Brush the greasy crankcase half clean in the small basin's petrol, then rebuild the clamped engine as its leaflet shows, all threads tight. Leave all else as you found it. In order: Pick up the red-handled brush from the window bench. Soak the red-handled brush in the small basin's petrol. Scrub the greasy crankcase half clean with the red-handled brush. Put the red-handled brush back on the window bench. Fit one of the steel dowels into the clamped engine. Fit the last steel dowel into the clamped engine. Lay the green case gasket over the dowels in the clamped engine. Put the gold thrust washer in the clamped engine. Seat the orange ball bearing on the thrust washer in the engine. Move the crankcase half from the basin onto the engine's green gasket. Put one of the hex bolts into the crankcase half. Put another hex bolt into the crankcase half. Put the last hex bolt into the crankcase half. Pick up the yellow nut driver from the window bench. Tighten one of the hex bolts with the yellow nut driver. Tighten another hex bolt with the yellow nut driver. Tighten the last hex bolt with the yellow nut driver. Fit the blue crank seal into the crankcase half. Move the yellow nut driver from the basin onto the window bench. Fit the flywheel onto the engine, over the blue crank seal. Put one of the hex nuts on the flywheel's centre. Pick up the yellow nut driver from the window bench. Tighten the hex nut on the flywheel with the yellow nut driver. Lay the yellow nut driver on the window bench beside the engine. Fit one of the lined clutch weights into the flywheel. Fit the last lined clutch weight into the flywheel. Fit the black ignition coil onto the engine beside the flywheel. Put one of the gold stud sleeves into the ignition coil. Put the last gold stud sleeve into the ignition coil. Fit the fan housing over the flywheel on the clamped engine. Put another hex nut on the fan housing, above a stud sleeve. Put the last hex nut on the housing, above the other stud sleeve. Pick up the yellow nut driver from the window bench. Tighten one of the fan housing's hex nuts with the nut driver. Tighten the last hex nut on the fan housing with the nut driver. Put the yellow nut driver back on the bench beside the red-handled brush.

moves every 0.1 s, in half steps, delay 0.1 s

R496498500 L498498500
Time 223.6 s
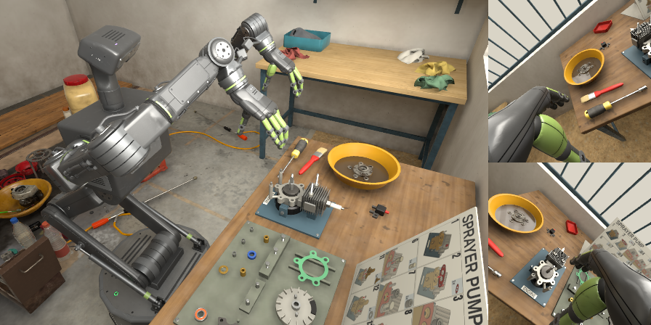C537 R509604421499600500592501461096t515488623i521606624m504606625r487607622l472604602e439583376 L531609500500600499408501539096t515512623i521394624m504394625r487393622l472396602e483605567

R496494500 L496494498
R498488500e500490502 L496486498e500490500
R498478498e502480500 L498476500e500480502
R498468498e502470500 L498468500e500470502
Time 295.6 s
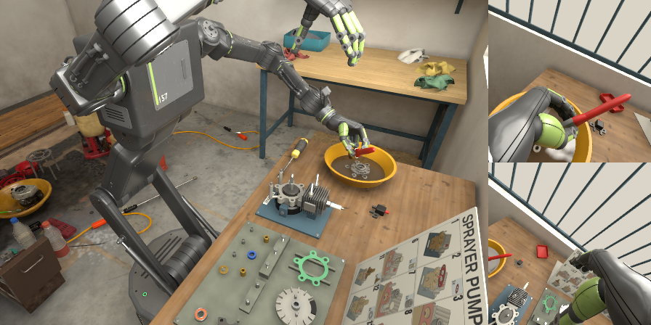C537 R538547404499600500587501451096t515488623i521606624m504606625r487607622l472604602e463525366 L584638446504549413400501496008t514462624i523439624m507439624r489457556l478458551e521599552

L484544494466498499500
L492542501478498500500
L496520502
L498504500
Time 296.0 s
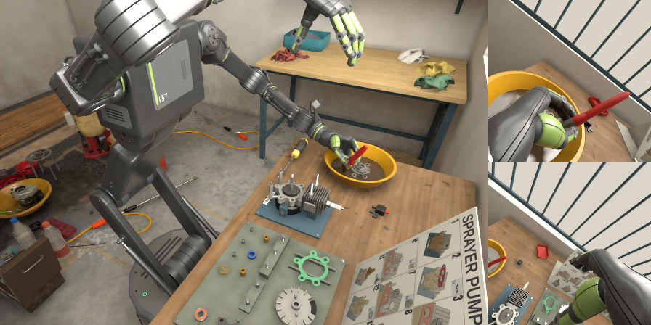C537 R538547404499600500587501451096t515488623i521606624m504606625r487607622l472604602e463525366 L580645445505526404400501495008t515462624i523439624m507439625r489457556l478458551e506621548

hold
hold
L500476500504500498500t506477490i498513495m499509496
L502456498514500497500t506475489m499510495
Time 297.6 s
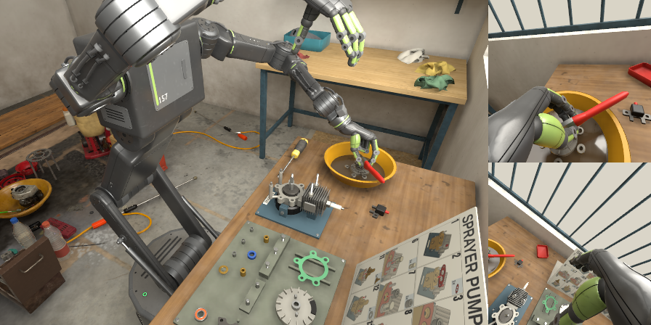C537 R538547404499600500587501451096t515488623i521606624m504606625r487607622l472604602e463525366 L594648447508586450400508498007t515461624i523439625m506439624r489457556l478458551e533592539

hold
hold
L499498494
L499500492
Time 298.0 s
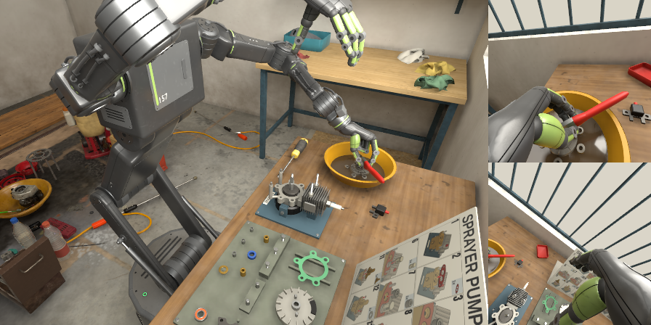C537 R538547404499600500587501451096t515488623i521606624m504606625r487607622l472604602e463525366 L594649447508586450400508498007t515461624i523439625m506439624r489457556l478458551e533593539

L497502508
L496504520
L496496500
L496490476
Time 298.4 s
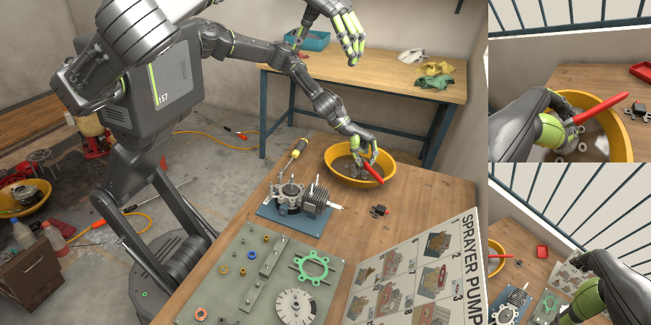C537 R538547404499600500587501451096t515488623i521606624m504606625r487607622l472604602e463525366 L594650449509586450400508498007t515461624i523439625m506439624r489457556l478458551e532593540

L497496492
L498502520502500500500
L497498506t505475489
L498492480
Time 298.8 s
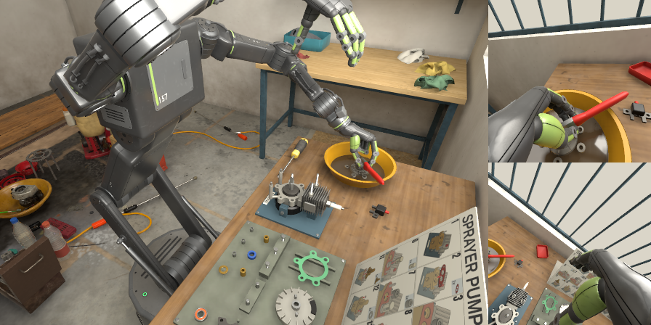C537 R538547404499600500587501451096t515488623i521606624m504606625r487607622l472604602e463525366 L594650448508587451400508498007t515461624i523439625m506439624r489457556l478458551e532593540

L497494494
L496500520
L497498506
L498492478
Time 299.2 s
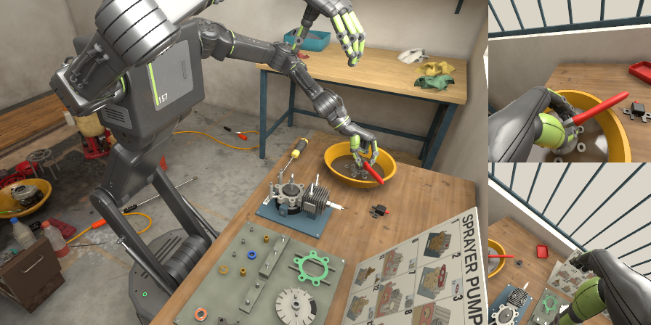C537 R538547404499600500587501451096t515488623i521606624m504606625r487607622l472604602e463525366 L594649448508587451400508498007t515461624i523439625m506439624r489457556l478458551e532593540

L499496494
L498502522
L497498506e502494502
L496492478e510498481
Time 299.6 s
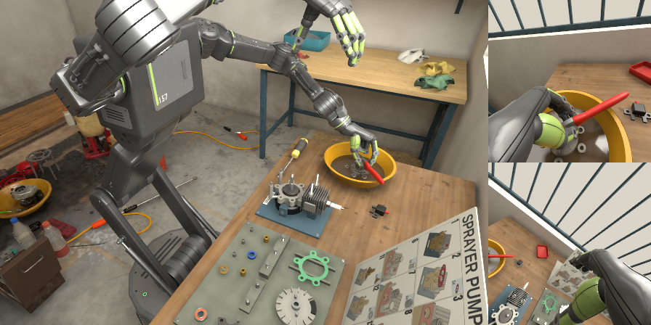C537 R538547404499600500587501451096t515488623i521606624m504606625r487607622l472604602e463525366 L594649448508587451400508498007t515461624i523439625m506439624r489457556l478458551e532593540

L497496492
L496504522
L497498506
L498490476
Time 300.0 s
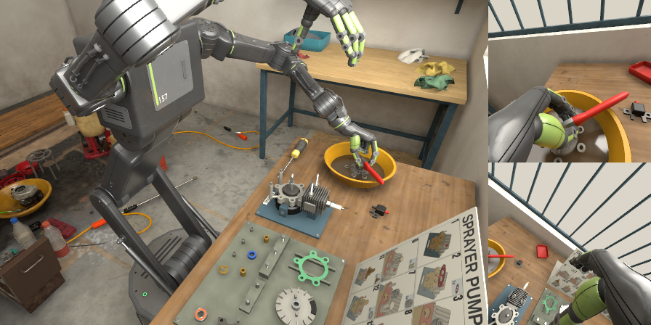C537 R538547404499600500587501451096t515488623i521606624m504606625r487607622l472604602e463525366 L594650448508587451400508498007t515461624i523439625m506439624r489457556l478458551e532593540

L498492482
L497498506
L497500514
hold
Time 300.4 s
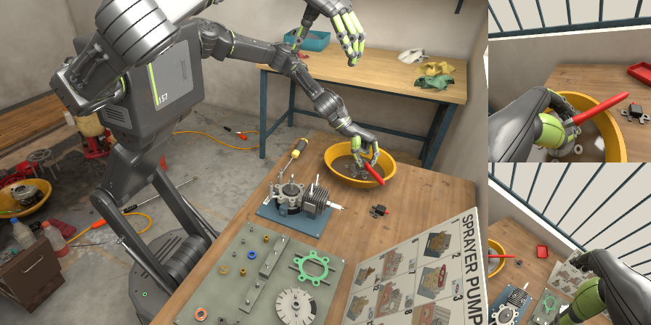C537 R538547404499600500587501451096t515488623i521606624m504606625r487607622l472604602e463525366 L594649447508587451400508498007t515461624i523439625m506439624r489457556l478458551e533593538

hold
hold
hold
hold
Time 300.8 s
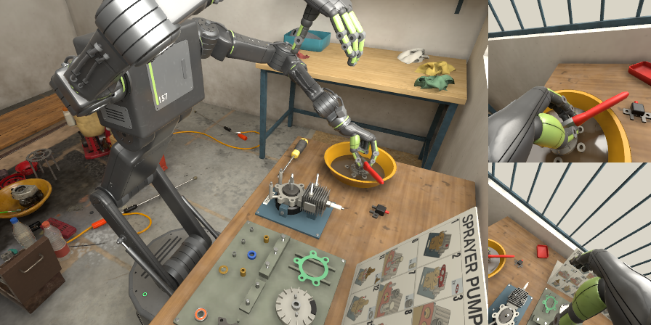C537 R538547404499600500587501451096t515488623i521606624m504606625r487607622l472604602e463525366 L594649447508587451400508498007t515461624i523439625m506439624r489457556l478458551e533593539

L499498494
L499498492
L497500508
L496502520
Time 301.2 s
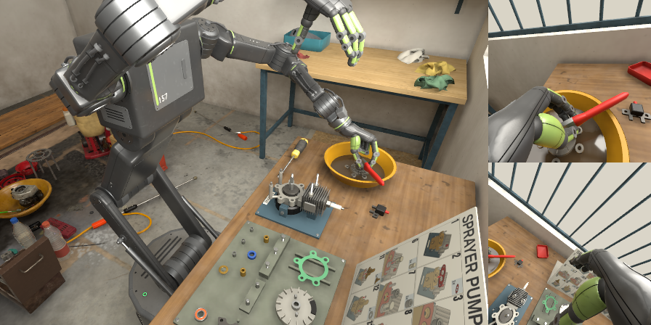C537 R538547404499600500587501451096t515488623i521606624m504606625r487607622l472604602e463525366 L594649447508587451400508498007t515461624i523439625m506439624r489457556l478458551e533593538

L496498500
L496492476
L497496492
L498502520
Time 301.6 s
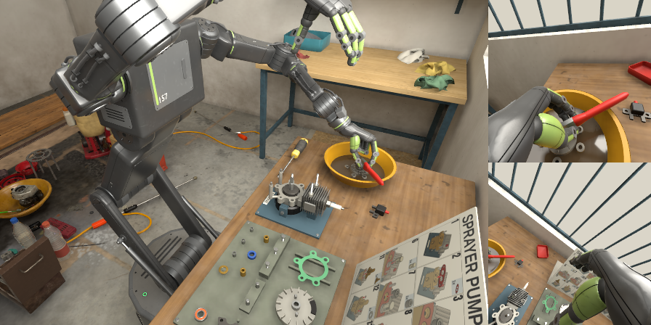C537 R538547404499600500587501451096t515488623i521606624m504606625r487607622l472604602e463525366 L594649446508587451400508498007t515461624i523439625m506439624r489457556l478458551e533594538

L497498508t504475489m499509496
L498492480
L497496494e505496492
L496504520
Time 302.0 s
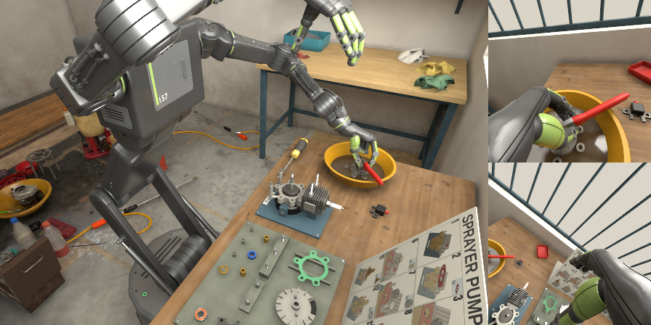C537 R538547404499600500587501451096t515488623i521606624m504606625r487607622l472604602e463525366 L594649446508587451400508498007t514461624i523439625m506439624r489457556l478458551e533594538

L497498506
L498492478
L499496492
L498502520
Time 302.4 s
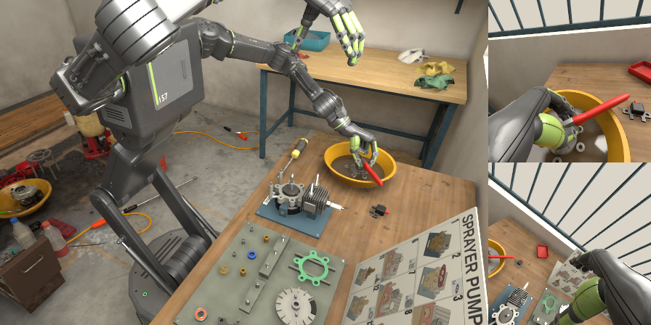C537 R538547404499600500587501451096t515488623i521606624m504606625r487607622l472604602e463525366 L594649446508587451400508498007t514461624i523439625m506439624r489457556l478458551e533593538

L497498506
L496492479
L497496494
L498502520
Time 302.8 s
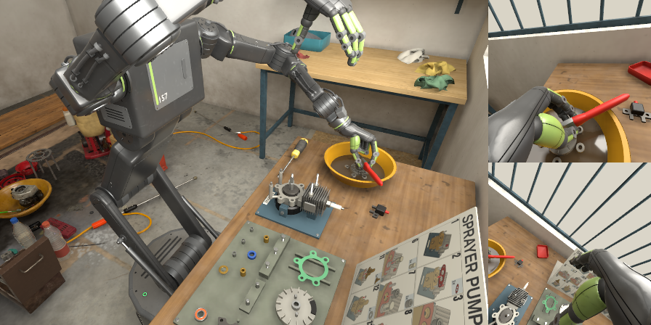C537 R538547404499600500587501451096t515488623i521606624m504606625r487607622l472604602e463525366 L594649446508587451400508498007t514461624i523439625m506439624r489457556l478458551e533594538

L497498506
L496492478
L498494482
L497500506
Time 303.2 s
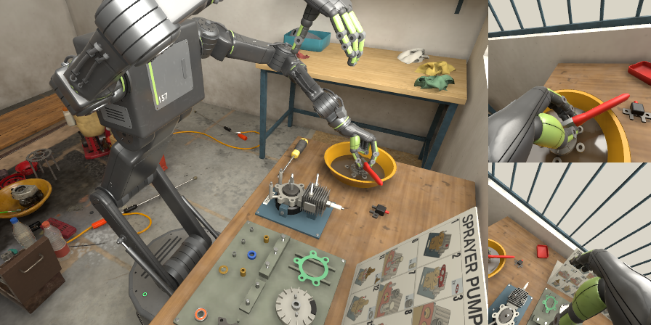C537 R538547404499600500587501451096t515488623i521606624m504606625r487607622l472604602e463525366 L594649446508587451400508498007t514461624i523439625m506439624r489457556l478458551e533594538

L497500514
hold
hold
hold
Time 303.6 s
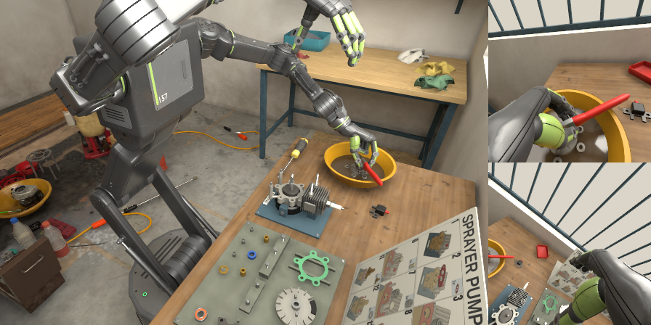C537 R538547404499600500587501451096t515488623i521606624m504606625r487607622l472604602e463525366 L594650447508587451400508498007t514461624i523439625m506439624r489457556l478458551e532594539

hold
hold
L499496490
L497496486
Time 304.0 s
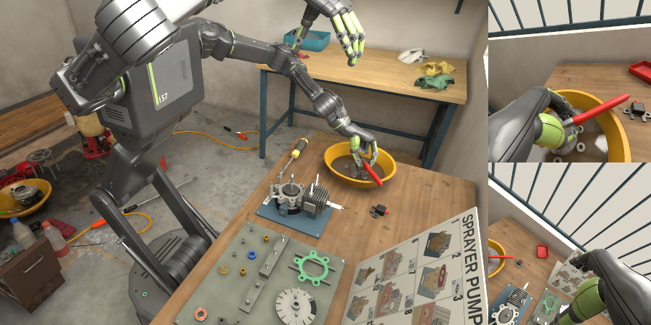C537 R538547404499600500587501451096t515488623i521606624m504606625r487607622l472604602e463525366 L594650447508587451400508498007t514461624i523439625m506439624r489457556l478458551e532594539

L497500506e502494502
L498502524
L498496500
L497490472
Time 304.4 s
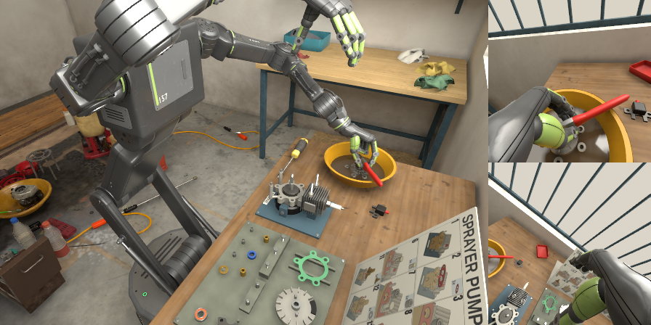C537 R538547404499600500587501451096t515488623i521606624m504606625r487607622l472604602e463525366 L594650448508587451400508498007t514461624i523439625m506439624r489457556l478458551e533593539

L497496492
L498502524
L497498508
L497492474
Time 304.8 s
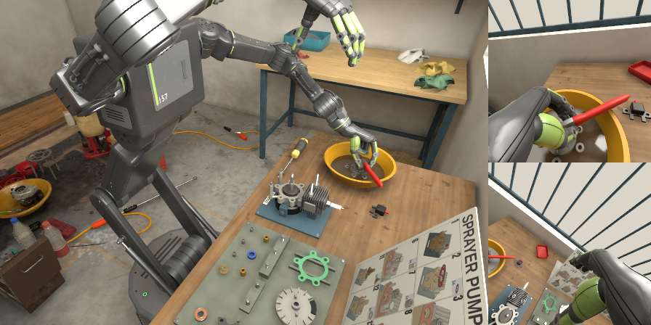C537 R538547404499600500587501451096t515488623i521606624m504606625r487607622l472604602e463525366 L594650448508587451400508498007t514461624i523439625m506439624r489457556l478458551e533593539

L499496492
L498502524
L497498508
L497492474
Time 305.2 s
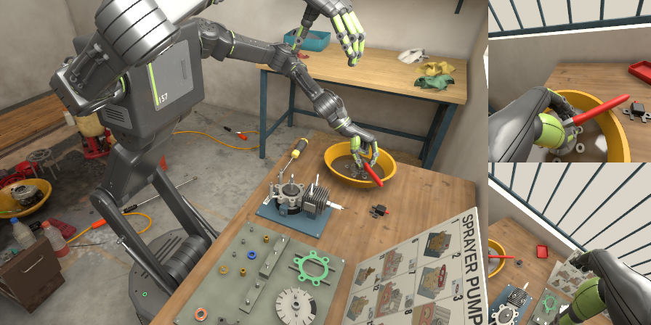C537 R538547404499600500587501451096t515488623i521606624m504606625r487607622l472604602e463525366 L594650448508587451400508498007t514461624i523439625m506439624r489457556l478458551e532593539

L497496492
L498504524
L497498508e499494506
L496492476e510498479
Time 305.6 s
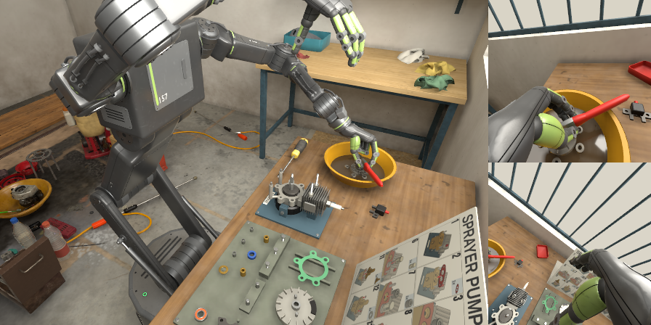C537 R538547404499600500587501451096t515488623i521606624m504606625r487607622l472604602e463525366 L594650448508587451400508498007t514461624i523439625m506439624r489457556l478458551e532594539

L497496492
L498502522
L499498506
L498492476
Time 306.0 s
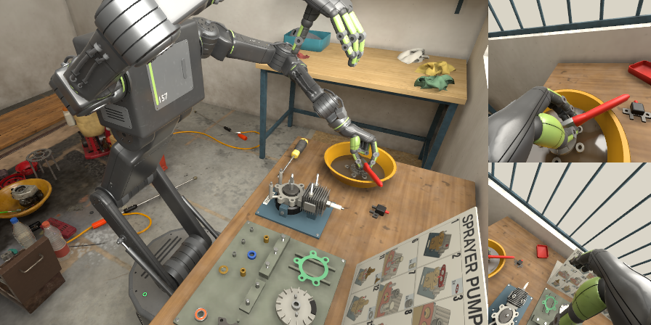C537 R538547404499600500587501451096t515488623i521606624m504606625r487607622l472604602e463525366 L594650448508587451400508498007t514461624i523439625m506439624r489457556l478458551e533593539

L497496494
L496502524
L497498506
L499492474
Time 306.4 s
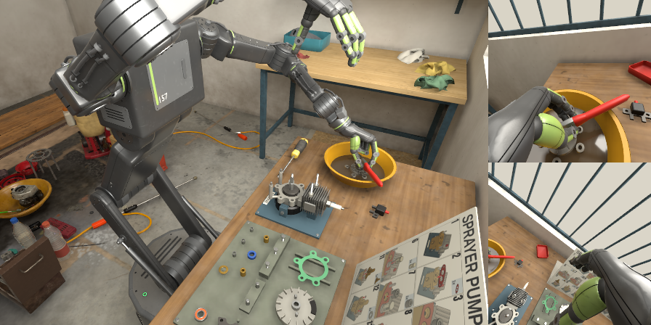C537 R538547404499600500587501451096t515488623i521606624m504606625r487607622l472604602e463525366 L594650448508587451400508498007t514461624i523439625m506439624r489457556l478458551e532593539

L497496492
L496504524
L497498508
L498492476
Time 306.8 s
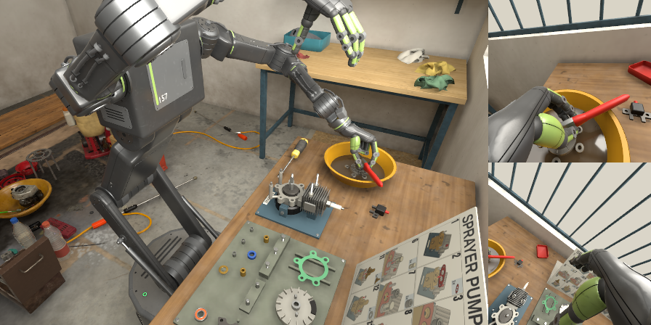C537 R538547404499600500587501451096t515488623i521606624m504606625r487607622l472604602e463525366 L594650448508587451400508498007t514461624i523439625m506439624r489457556l478458551e532594539

L499496492
L498502524e496490518
L497498508
L496492476
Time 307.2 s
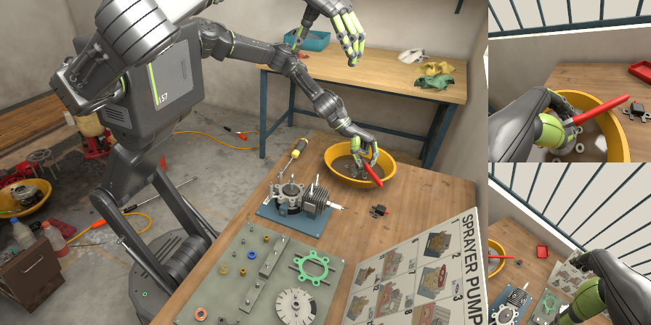C537 R538547404499600500587501451096t515488623i521606624m504606625r487607622l472604602e463525366 L594650448508587451400508498007t514461624i523439625m506439624r489457556l478458551e533593539

L497496492
L498502522
L497498506t506475489
L496492476
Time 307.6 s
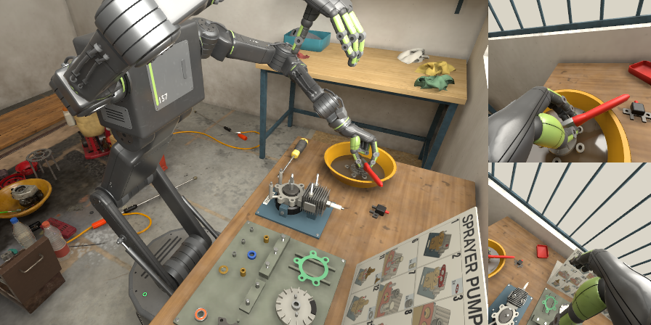C537 R538547404499600500587501451096t515488623i521606624m504606625r487607622l472604602e463525366 L594650448508587451400508498007t514461624i523439625m506439624r489457556l478458551e533593539

L497496494
L498502524
L497498506
L497492474
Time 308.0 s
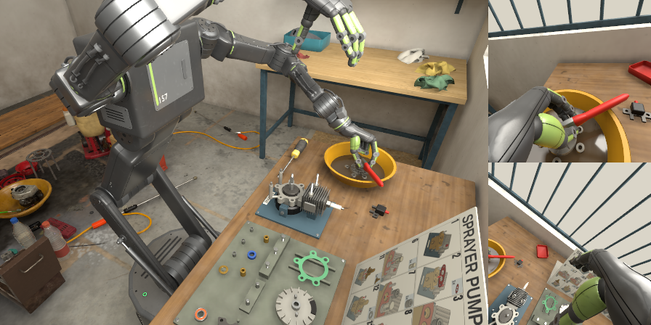C537 R538547404499600500587501451096t515488623i521606624m504606625r487607622l472604602e463525366 L594650448508587451400508498007t515461624i523439625m506439624r489457556l478458551e532594539

L497496492
L498504524
L497498508e500496504
L497492474e513498475
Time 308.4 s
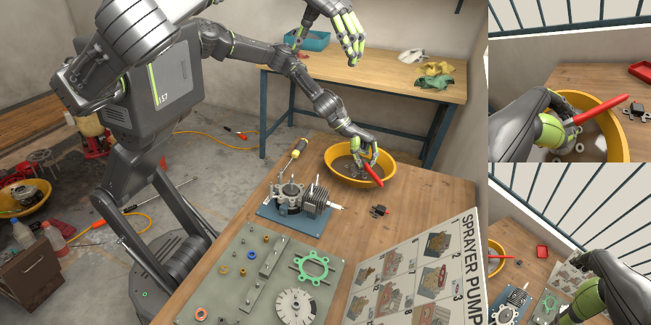C537 R538547404499600500587501451096t515488623i521606624m504606625r487607622l472604602e463525366 L594650448508587451400508498007t515461624i523439625m506439624r489457556l478458551e532594539

L498494480
L499498506
L496500516
hold
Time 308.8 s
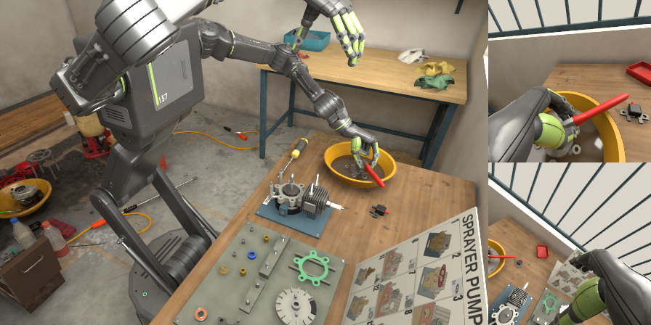C537 R538547404499600500587501451096t515488623i521606624m504606625r487607622l472604602e463525366 L594650446508587451400508498007t515461624i523439625m506439624r489457556l478458551e533593537

hold
hold
L498498498
hold
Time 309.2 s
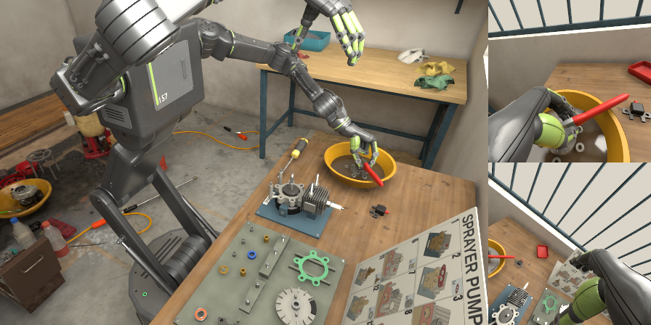C537 R538547404499600500587501451096t515488623i521606624m504606625r487607622l472604602e463525366 L594650447508587451400508498007t515461624i523439625m506439624r489457556l478458551e533593538

L498496496
L497496492
L498498500
L498502522
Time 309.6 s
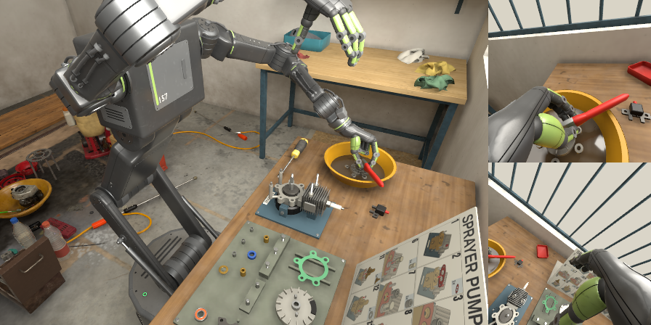C537 R538547404499600500587501451096t515488623i521606624m504606625r487607622l472604602e463525366 L594650446508587451400508498007t515461624i523439625m506439624r489457556l478458551e533593537

L496502516
L496494479
L498492476
L499500512
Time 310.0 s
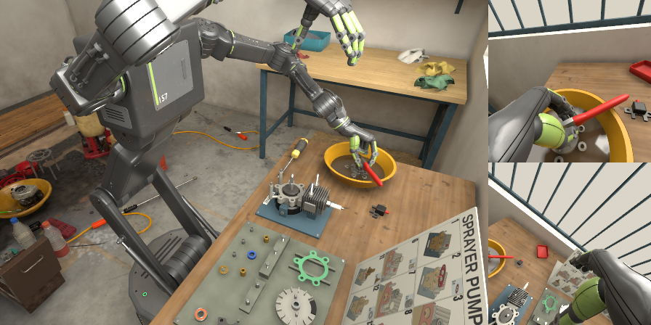C537 R538547404499600500587501451096t515488623i521606624m504606625r487607622l472604602e463525366 L594650447508587451400508498007t515461624i523439625m506439624r489457556l478458551e533594538

hold
L497494488
L496494479
L497500512
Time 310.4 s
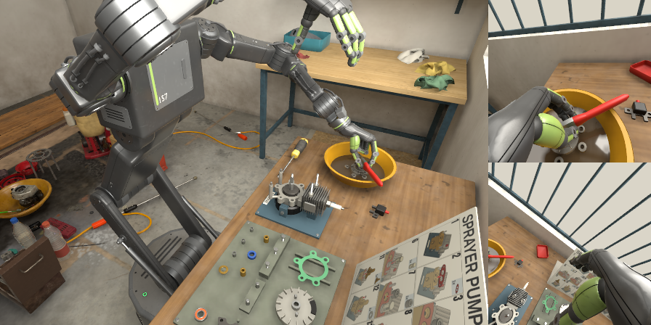C537 R538547404499600500587501451096t515488623i521606624m504606625r487607622l472604602e463525366 L594650447508587451400508498007t515461624i523439625m506439624r489457556l478458551e533594538

L498502520
L497494486
L496494478
L497500512
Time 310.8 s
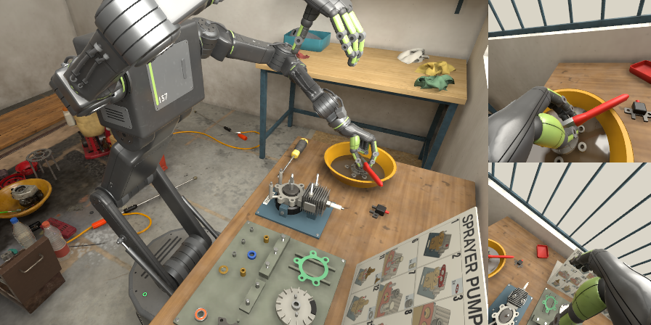C537 R538547404499600500587501451096t515488623i521606624m504606625r487607622l472604602e463525366 L594650447508587451400508498007t515461624i523439625m506439624r489457556l478458551e533594538

hold
L497494488
hold
L497500512e499492508
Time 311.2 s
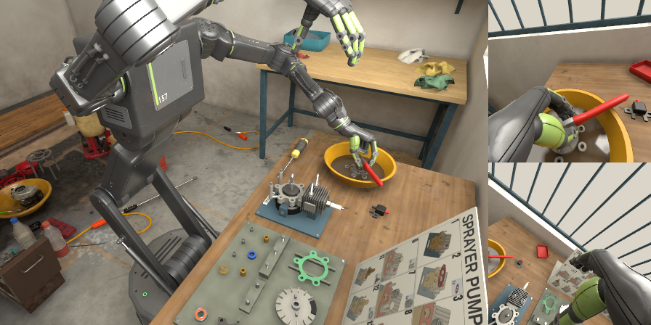C537 R538547404499600500587501451096t515488623i521606624m504606625r487607622l472604602e463525366 L594650447508587451400508498007t515461624i523439625m506439624r489457556l478458551e533594538

L498502520
L497494486
L498494478
L499500514
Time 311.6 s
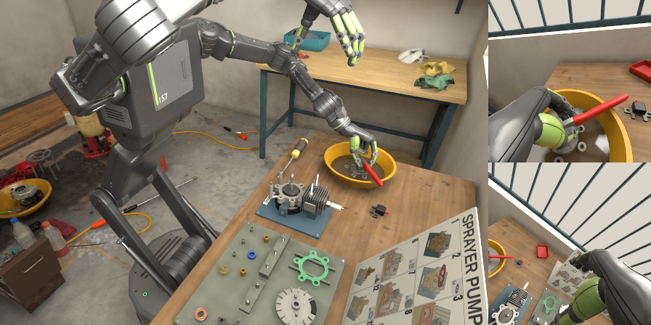C537 R538547404499600500587501451096t515488623i521606624m504606625r487607622l472604602e463525366 L594650447508587451400508498007t515461624i523439625m506439624r489457556l478458551e533593538

L498502522
L497494486t504475490i498515494m500509497
L496494478
L497500512
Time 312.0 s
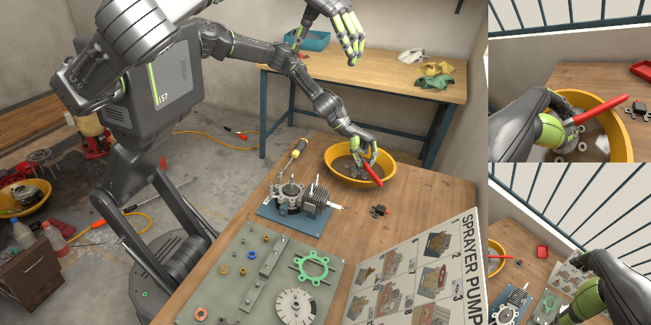C537 R538547404499600500587501451096t515488623i521606624m504606625r487607622l472604602e463525366 L594650447508587451400508498007t515461624i523439625m506439625r489457556l478458551e533594538

L498502520
L497494486
L496494479
L497502514
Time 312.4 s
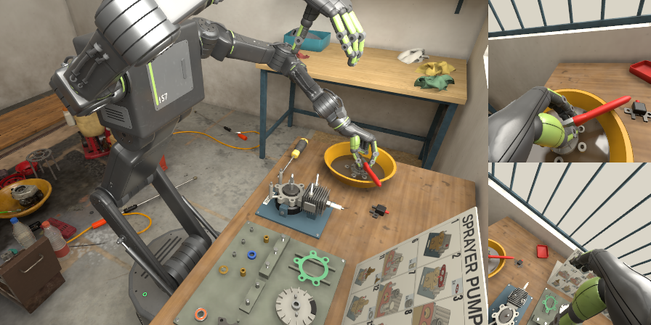C537 R538547404499600500587501451096t515488623i521606624m504606625r487607622l472604602e463525366 L594650447508587451400508498007t514461624i524439625m507439625r489457556l478458551e533594538

L498502520
L497494486
Lt506476489m499511495
L497502512
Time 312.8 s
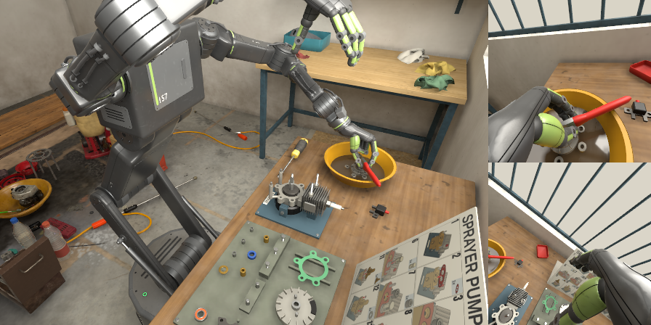C537 R538547404499600500587501451096t515488623i521606624m504606625r487607622l472604602e463525366 L594650447508587451400508498007t514461624i524439625m507438625r489457556l478458551e533594538

hold
L497494488e507498487
L497492472e510502477
L499498494e503500494
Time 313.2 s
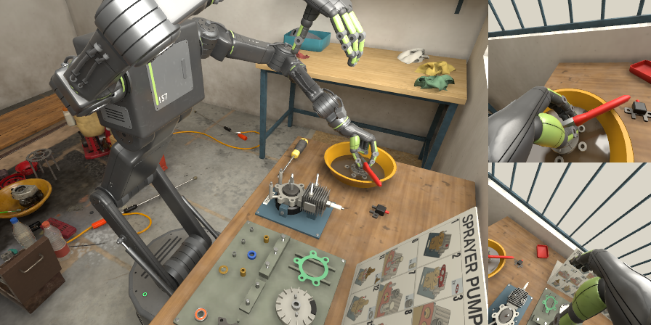C537 R538547404499600500587501451096t515488623i521606624m504606625r487607622l472604602e463525366 L594650447508587451400508498007t515461624i524439625m506439625r489457556l478458551e533594538

L499500514
hold
hold
hold
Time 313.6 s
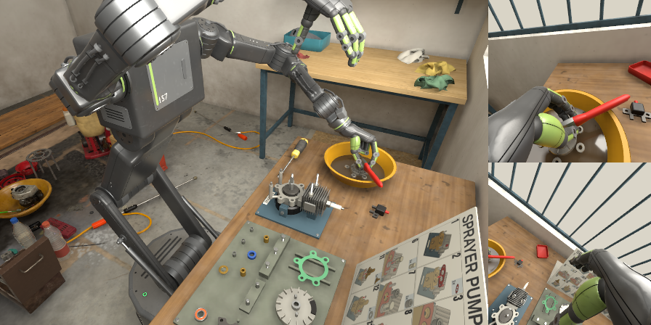C537 R538547404499600500587501451096t515488623i521606624m504606625r487607622l472604602e463525366 L594650447508587451400508498007t515461624i524439625m506439625r489457556l478458551e533593538

hold
hold
hold
L498498498
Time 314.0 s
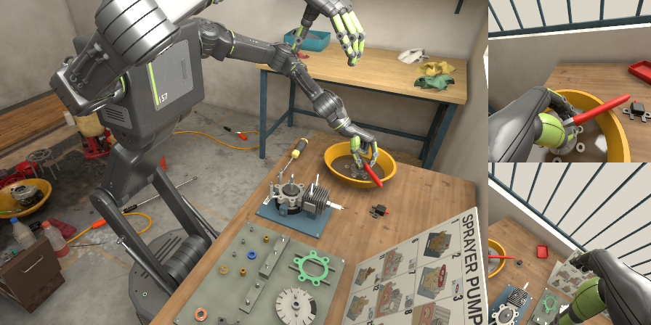C537 R538547404499600500587501451096t515488623i521606624m504606625r487607622l472604602e463525366 L594650447508587451400508498007t515461624i524439625m506439625r489457556l478458551e533593538

hold
hold
L502468500510500501500
L508440505520500502500
